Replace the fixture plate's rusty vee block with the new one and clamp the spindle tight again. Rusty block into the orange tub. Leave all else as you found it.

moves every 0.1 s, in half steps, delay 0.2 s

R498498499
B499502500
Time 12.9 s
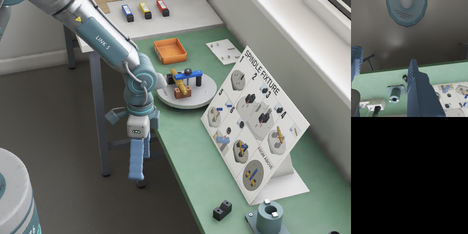C538 R480753530500600500512500599090e418618512

B498509500
B496518500
B493526500
R497498503 B491534500
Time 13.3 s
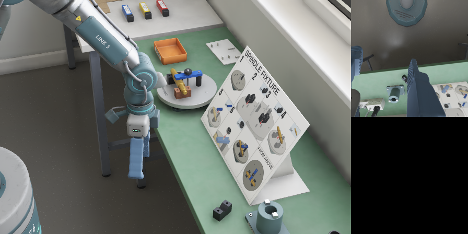C538 R479753533500600500512500599090e417618516

B490542500
B488548500
B486554500
B485559500
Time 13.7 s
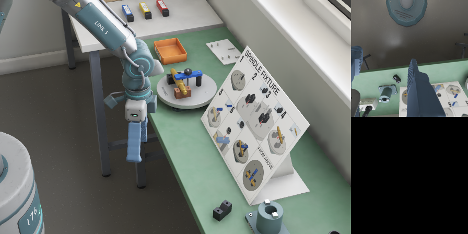C538 R477753548500600500512500599090e416618528

B484563500
B484566500
B483568500
B483568500
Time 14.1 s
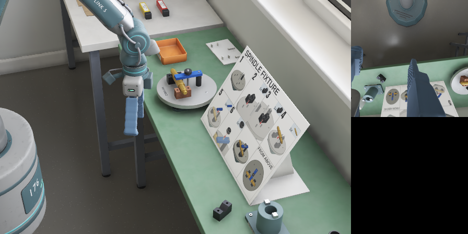C538 R473753579500600500512500599090e412618562

B483566500
B484564501
B485562501
B486558500
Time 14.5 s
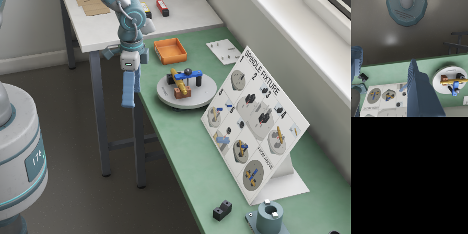C538 R470753605500600500512500599090e409618584

B487552500
B488546500
B490539500
B492531500
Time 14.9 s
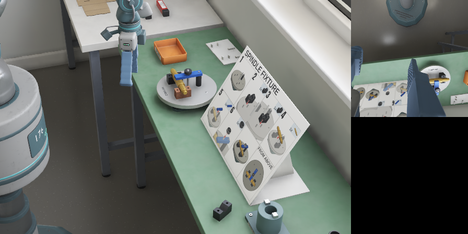C538 R466753633500600500512500599090e405618615

B494523500
B496514500
hold
hold
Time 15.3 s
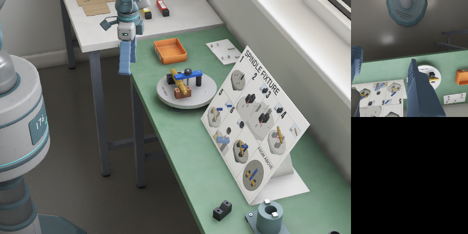C538 R465753643500600500512500599090e404618624

hold
hold
hold
R498502499
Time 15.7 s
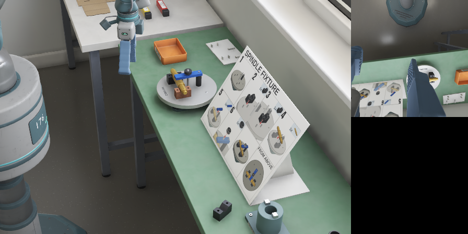C538 R465753643500600500512500599090e403618626

R499514498e502518499
R497530497e500536500
R497542497e502546501
R498550499e508548502
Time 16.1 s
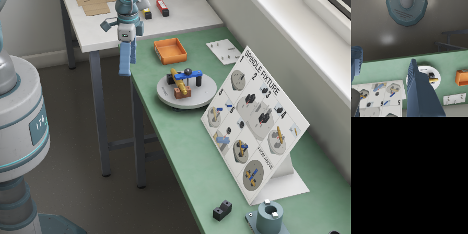C538 R465756643500600500512500599090e404619626

R498550499e510548503
R498544499e504544501
R499538498e502542501
R497532497e498540499
